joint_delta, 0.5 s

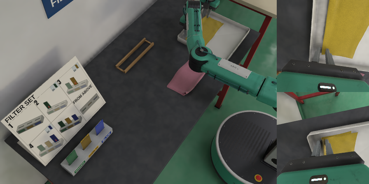R joints 91 40 -96 81 -89 84 -49, 688 -271 27, 0 0 -100, -100 1 0, 18. L joints 87 4 -89 62 86 -88 -33, 690 -47 27, 0 0 -100, -100 1 0, 18. Torso joints 562. Base. Camera 188 1120 1267, 33 -45 -83, -80 -59 0

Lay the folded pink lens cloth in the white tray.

R542479520482526552503518 L549512509498538466485517 T495
